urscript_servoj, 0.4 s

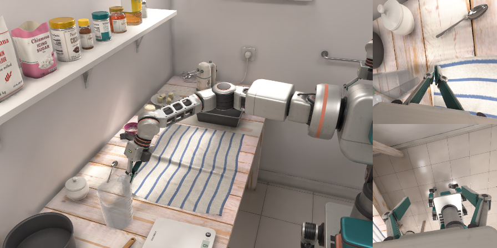R joints 123 0 -94 84 -101 107 -131, 489 75 996, 0 0 -100, 0 -100 0, 144. L joints 99 83 97 61 -72 -70 -57, -230 949 839, -31 27 -91, 86 -32 -39, 3. Torso joints 204. Camera -1096 384 1720, 80 29 -52, 34 -94 -1
servoj([2.1399, -0.0032, -1.6385, 1.4718, -1.7674, 1.8754, -2.2837]) # right
rq_move(0) # right
servoj([1.7345, 1.4464, 1.7004, 1.0602, -1.2494, -1.2263, -0.9950]) # left
rq_move(250) # left
set_torso([0.204])

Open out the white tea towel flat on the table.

servoj([1.7430, 1.4909, 1.7343, 0.9918, -1.2977, -1.1872, -0.9798]) # left
rq_move(213) # left
